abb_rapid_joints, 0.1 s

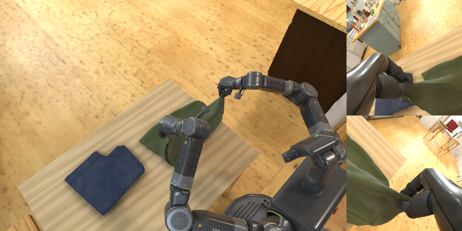R joints 98 44 -62 98 60 -81 40, 633 -193 917, 10 2 -99, 98 16 10, 0, tips 14 38 124, 21 49 125, 5 48 125, -13 47 122, -28 49 109. L joints 117 38 -66 94 60 -100 57, 616 199 1038, 14 3 -99, -97 -18 -14, 0, tips 15 -44 124, 22 -52 126, 4 -51 124, -13 -47 122, -28 -49 109. Torso joints 133. Base. Camera 234 533 1965, 39 -37 -85, -69 -72 -1
T_ROB_R: MoveAbsJ [97.9,43.9,-61.7,98.4,60.4,-81.2,39.5], vmax, fine, tool0;
T_ROB_R: g_MoveTo 0.0;
T_ROB_R: Set_thumb [14.3,37.6,124.3];
T_ROB_R: Set_index [21.3,49.2,125.3];
T_ROB_R: Set_middle [4.7,48.1,125.2];
T_ROB_R: Set_ring [-12.6,46.8,121.8];
T_ROB_R: Set_little [-27.8,49.4,109.3];
T_ROB_L: MoveAbsJ [116.8,37.7,-66.5,94.0,60.1,-99.8,57.0], vmax, fine, tool0;
T_ROB_L: g_MoveTo 0.0;
T_ROB_L: Set_thumb [14.7,-44.2,123.9];
T_ROB_L: Set_index [22.2,-52.3,126.3];
T_ROB_L: Set_middle [3.6,-51.4,124.0];
T_ROB_L: Set_ring [-13.0,-46.7,121.8];
T_ROB_L: Set_little [-27.9,-49.1,109.4];
Set_torso [132.8];
Set_base [0.0,0.0,0.0];

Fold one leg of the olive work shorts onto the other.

T_ROB_R: MoveAbsJ [97.8,44.2,-61.5,99.3,60.6,-81.7,40.0], vmax, fine, tool0;
T_ROB_R: Set_thumb [21.5,80.5,98.4];
T_ROB_R: Set_index [17.4,24.0,111.2];
T_ROB_R: Set_middle [5.1,34.9,117.7];
T_ROB_R: Set_ring [-12.5,46.4,121.7];
T_ROB_R: Set_little [-27.7,49.4,109.3];
T_ROB_L: MoveAbsJ [116.9,37.9,-66.3,94.9,60.4,-100.5,57.5], vmax, fine, tool0;
T_ROB_L: Set_thumb [21.6,-85.0,98.1];
T_ROB_L: Set_index [17.9,-24.7,112.1];
T_ROB_L: Set_middle [5.1,-42.3,119.6];
T_ROB_L: Set_ring [-13.0,-46.6,121.7];
T_ROB_L: Set_little [-27.9,-49.0,109.4];
Set_base [4.3,0.0,0.0];
